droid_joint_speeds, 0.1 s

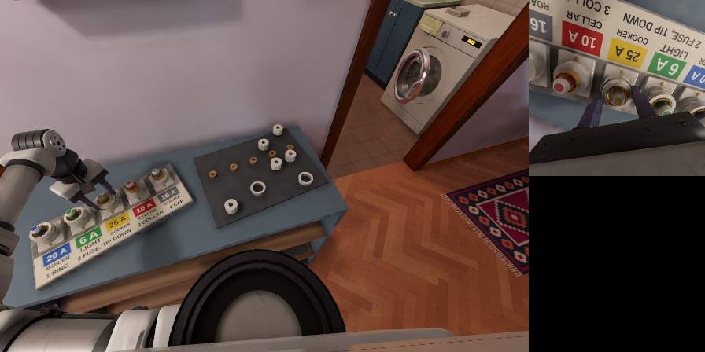R joints -94 88 92 83 91 88 127, 598 461 871, -1 0 -100, -89 45 1, 50. Torso joints 642. Base. Camera 244 -5 1424, 60 -4 -80, -6 -100 0

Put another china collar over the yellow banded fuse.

[0.00, 0.00, 0.00, 0.00, 0.00, 0.00, 0.00, 0.62, 0.000, 0.000, 0.000, 0.00]
